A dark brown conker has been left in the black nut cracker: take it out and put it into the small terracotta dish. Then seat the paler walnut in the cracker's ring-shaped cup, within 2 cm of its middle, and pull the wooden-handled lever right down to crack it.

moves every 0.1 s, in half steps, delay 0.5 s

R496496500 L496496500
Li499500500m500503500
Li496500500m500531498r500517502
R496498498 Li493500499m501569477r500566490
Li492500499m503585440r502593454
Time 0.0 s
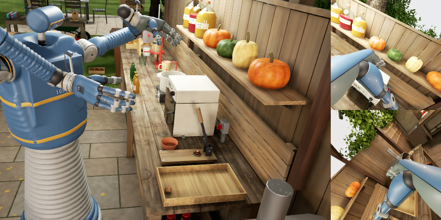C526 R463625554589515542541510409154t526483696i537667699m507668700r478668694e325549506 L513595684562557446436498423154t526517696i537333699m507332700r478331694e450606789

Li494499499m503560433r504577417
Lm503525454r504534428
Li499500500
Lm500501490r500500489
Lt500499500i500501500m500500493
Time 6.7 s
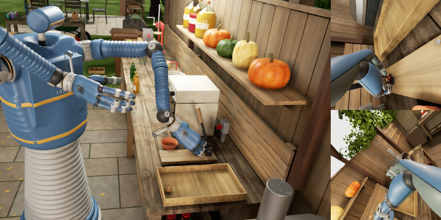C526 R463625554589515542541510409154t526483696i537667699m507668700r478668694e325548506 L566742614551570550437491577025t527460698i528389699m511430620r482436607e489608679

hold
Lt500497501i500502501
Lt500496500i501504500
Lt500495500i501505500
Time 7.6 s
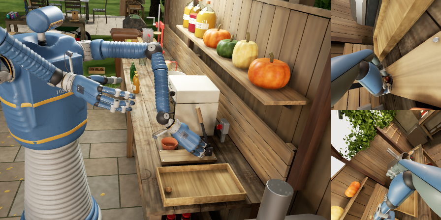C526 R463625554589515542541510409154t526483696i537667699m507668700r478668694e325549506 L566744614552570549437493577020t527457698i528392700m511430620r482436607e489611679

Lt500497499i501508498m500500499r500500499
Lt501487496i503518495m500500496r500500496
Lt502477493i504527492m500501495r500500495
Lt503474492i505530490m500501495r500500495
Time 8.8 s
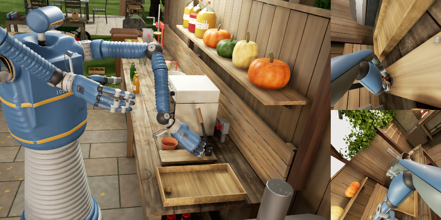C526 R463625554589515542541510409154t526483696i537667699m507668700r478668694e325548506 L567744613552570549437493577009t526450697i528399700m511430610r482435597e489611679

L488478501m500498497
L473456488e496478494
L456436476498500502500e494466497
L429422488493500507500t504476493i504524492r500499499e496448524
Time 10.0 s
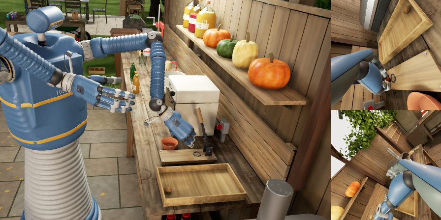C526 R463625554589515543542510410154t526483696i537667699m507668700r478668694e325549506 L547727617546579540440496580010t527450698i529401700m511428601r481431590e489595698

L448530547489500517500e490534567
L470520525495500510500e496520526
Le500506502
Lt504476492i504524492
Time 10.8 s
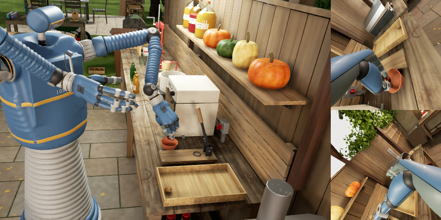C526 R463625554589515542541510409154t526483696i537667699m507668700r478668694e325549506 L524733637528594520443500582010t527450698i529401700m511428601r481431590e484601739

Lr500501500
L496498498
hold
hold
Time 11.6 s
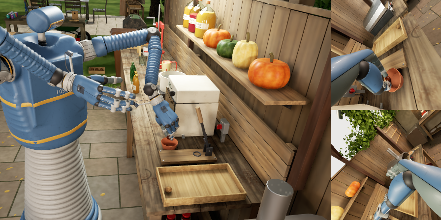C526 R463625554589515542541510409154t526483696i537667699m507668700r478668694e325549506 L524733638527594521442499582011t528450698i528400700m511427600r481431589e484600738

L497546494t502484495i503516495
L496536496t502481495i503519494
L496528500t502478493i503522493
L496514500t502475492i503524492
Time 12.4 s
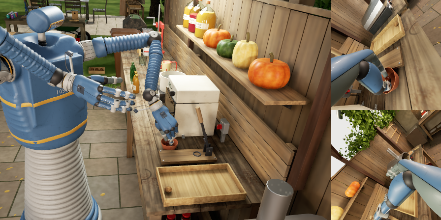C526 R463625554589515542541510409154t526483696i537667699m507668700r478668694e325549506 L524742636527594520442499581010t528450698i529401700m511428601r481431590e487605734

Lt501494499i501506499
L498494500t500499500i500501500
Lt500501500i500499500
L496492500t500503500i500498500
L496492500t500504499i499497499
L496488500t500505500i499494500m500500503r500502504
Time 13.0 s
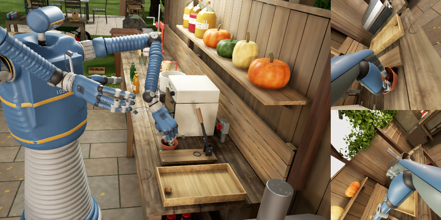C526 R463625554589515542541510409154t526483696i537667699m507668700r478668694e325549506 L524743636528594520442500581010t528451698i529400700m511428600r481431589e487607734

L498470498500500498500t499505500i499496499m500500507r500502508e498492502
L497448492500502498500t499504501i500498500m499502513r500501510e494478504
L497428466500504498500t499501501m500501507r500501509e497458486
L495420438500508500500t499499500m500500503r500502508e502448452
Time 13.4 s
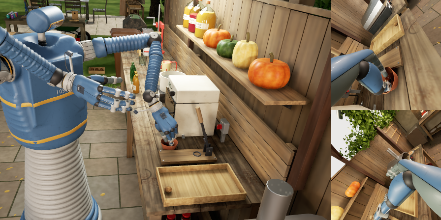C526 R463625554589515542541510409154t526483696i537667699m507668700r478668694e325549506 L524743636528594520442500581013t528452698i529398701m511428600r481431589e487606734

L492430404500512500500m500502506r500502506e509444417
L492442382502514500500e513452396
L493458368502516500500e516468380
L492464366500516498500m500499503r500500501e512476381
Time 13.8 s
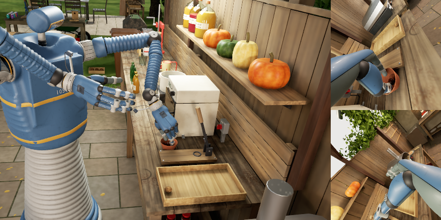C526 R463625554589515542541510409154t526483696i537667699m507668700r478668694e325549506 L524739636528594519442501581021t527458698i528393700m511429608r482433597e486605736

L492474366498518498500e508484381
L491480366496518498500m500498502e504492383
L491488366496518498500e502502383
L490492364496518498500e498508384
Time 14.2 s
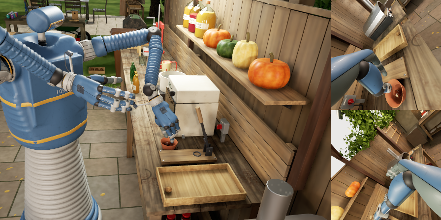C526 R463625554589515542541510409154t526483696i537667699m507668700r478668694e325549506 L523727620529594518448500585018t526457698i528393700m511432616r482435606e487595721

L490498364496518498500e496518384
L492504364496518498500e492526384
L492510364496518498500e488532383
L492514366494516497500e484538385
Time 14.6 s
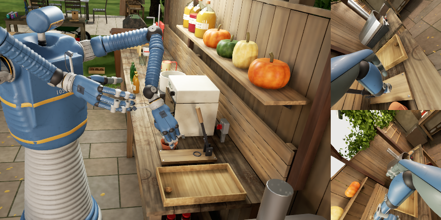C526 R463625554589515542541510409154t526483696i537667699m507668700r478668694e325548506 L522724597531594516457499590019t526457698i528393700m511431619r482435606e488591701

L493518368494516497500e480544385
L493518370494516497500e474546386
L493516374494518497500e471548392
L494516382494516497500e467550396
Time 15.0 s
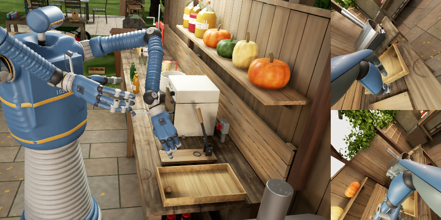C526 R463625554589515542541510409154t526483696i537667699m507668700r478668694e325548506 L521724573532594512466499594019t526457698i528393700m511430619r482435606e486592680

L496510402494514497500e471546418
L498508430e479544438
L501502462e489534467
L503500488496502498500e499528486
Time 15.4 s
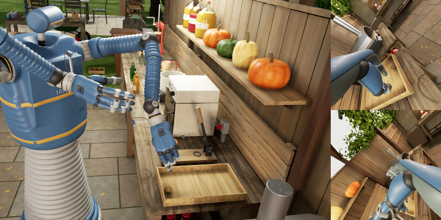C526 R463625554589515542541510409154t526483696i537667699m507668700r478668694e325548506 L520728550533594509475499597019t526457698i528393700m511430619r482435606e480596660

Le504522500
hold
hold
L505518508t500504500i499496500
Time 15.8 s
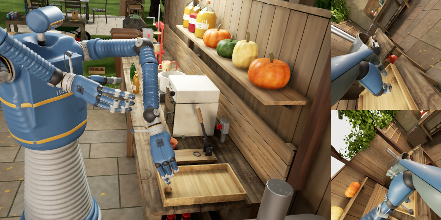C526 R463625553589515542541510409154t526483696i537667699m507668700r478668694e325548506 L519730533534594506482500598019t526457698i528393700m511430619r482435606e475600648

L511536509t500508500i499492499
L515552513
L513556511498502500500
L509548509
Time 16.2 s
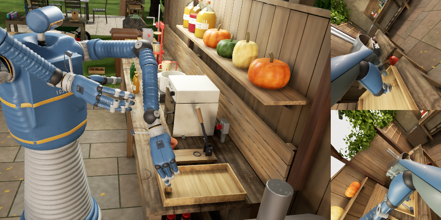C526 R463625554589515542541510409154t526483696i537667699m507668700r478668694e325548506 L520730532534594505483502598019t526457698i528393700m511430619r482435606e476602648

L503542508
L498534504
L496530504
L496520504
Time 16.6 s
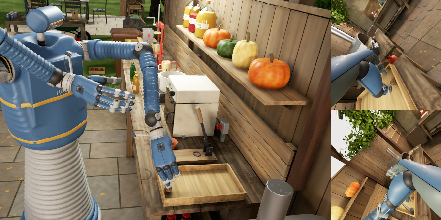C526 R463625553589515542541510409154t526483696i537667699m507668700r478668694e325548506 L522737532534594505483501598030t526464698i527386699m511430619r482435606e477607647

hold
hold
hold
Lt501494500i500503500
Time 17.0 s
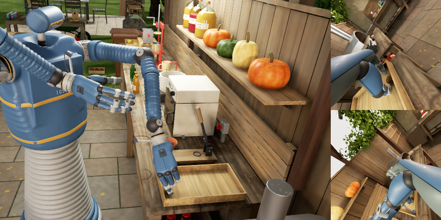C526 R463625554589515542541510409154t526483696i537667699m507668700r478668694e325548506 L523744533534594504484502599031t526465698i527385699m511430619r482435606e477613647

hold
hold
Lt501495500i500503500
Lt501495500
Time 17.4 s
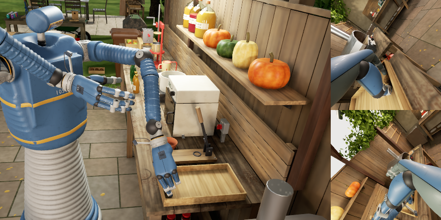C526 R463625554589515542541510409154t526483696i537667699m507668700r478668694e325548506 L523746532534594504483502599031t526465698i527385699m511430619r482435606e477614647

Li500503501
Lt501495500i500503501
Lt501495500i500504500
Lt501494500i500507500
Lt502494500i501507500
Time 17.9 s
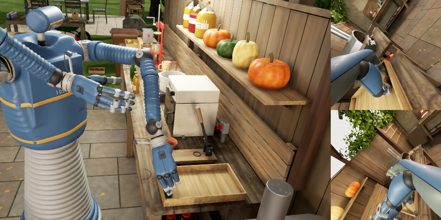C526 R463625554589515542541510409154t526483696i537667699m507668700r478668694e325549506 L523746533534594504483502599025t525461698i528389699m511430619r482435606e477614646

Lt502494500i501506500
Lt501494500i501507500
Lt501494500i500506500
Lt501498499i500502499
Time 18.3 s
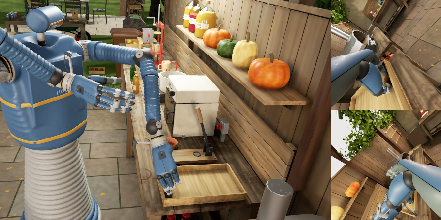C526 R463625554589515542541510409154t526483696i537667699m507668700r478668694e325549506 L523746533534594504483502599020t525458698i528392700m511430619r482435606e477614646

Lt502488497i502511497m500500498r500500498
Lt503478493i503520493m500501495r500500495
Lt504470491i505528491m500501495
Lt504472491i505527490m500500495r500500495
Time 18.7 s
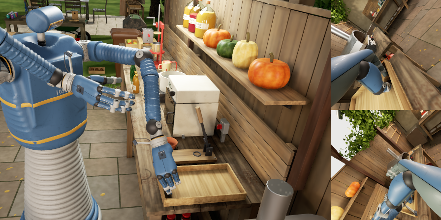C526 R463625554589515542541510409154t526483696i537667699m507668700r478668694e325548506 L523746532534594504483502599012t525453699i529399701m511430619r482435606e477614647

Lm500500495r500500495
Lm500500495
Lm500500495r500499496
Lm500500495r500499496
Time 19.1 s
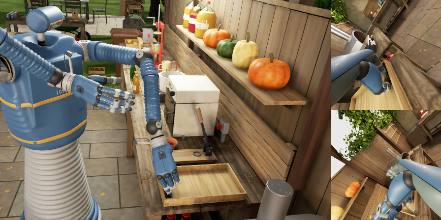C526 R463625554589515542541510409154t526483696i537667699m507668700r478668694e325548506 L523746532534594504483502599009t525451698i529401700m511430616r482435603e477614647

Lm500500495r500499496
Lm500500495r500499496
L495488508
L495466508m500498498r500498498
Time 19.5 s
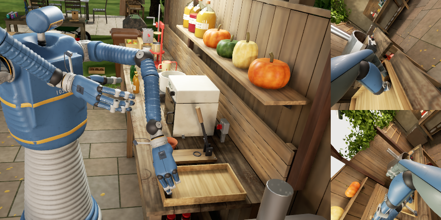C526 R463625554589515542541510409154t526483696i537667699m507668700r478668694e325548506 L523746532534594503483503599008t525450698i530402700m511430610r482435597e478615647

L497436512e496458504
L502412520500498498500
L506416548502498496500
L517434585505496492500
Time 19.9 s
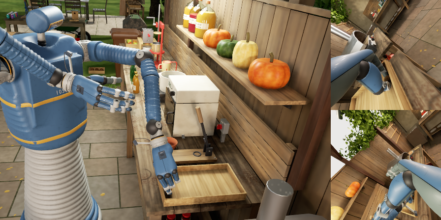C526 R463625554589515542541510409154t526483696i537667699m507668700r478668694e325548506 L523746532534594503483503599008t525450698i530402700m511430604r482434593e478615647

L526458616507494487500e527460580
L536472633507492485500e532476590
L536480637507492485500e530484596
L538484637507492487500e524484588
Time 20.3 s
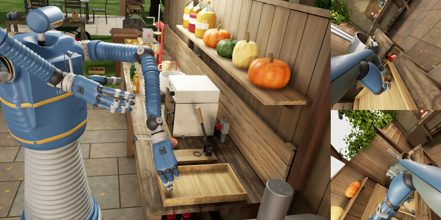C526 R463625553589515542541510410154t526483696i537667699m507668700r478668694e325548506 L523738533535594503483503599009t525450698i530402700m511428602r481432591e478608650

L536484635509492487500e520486587
L538482635509492485500
L536482635509492485500
L538482635509492485500e507488584
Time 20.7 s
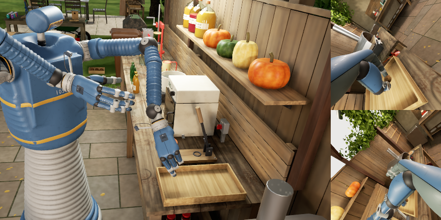C526 R463625554589515543542510410154t526483696i537667699m507668700r478668694e325549506 L529727551543590506480503598009t525450698i530402700m511428602r481432591e485599670

L540482635509492485500e505492584
L540486633509492485500e503498582
L545498627509492485500e502506570
L554518614509492487500e503520560
